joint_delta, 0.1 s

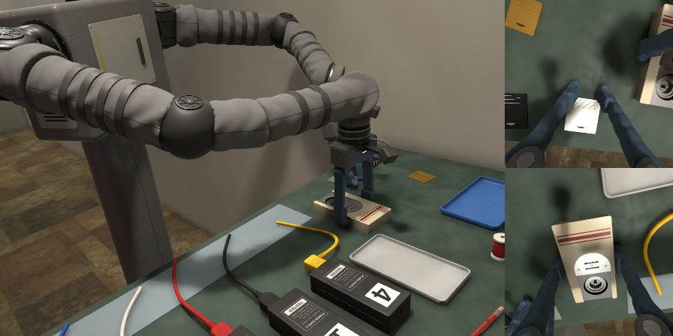R joints 71 5 -81 61 -142 105 51, 597 16 20, -2 0 -100, -48 -88 1, 79. L joints 77 42 -98 99 86 -71 57, 579 164 18, 27 -14 -95, -45 -89 0, 30. Camera 731 -763 495, -38 83 -41, 92 37 -13

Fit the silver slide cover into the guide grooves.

R500500500500500499500481 L495538494554481497521501
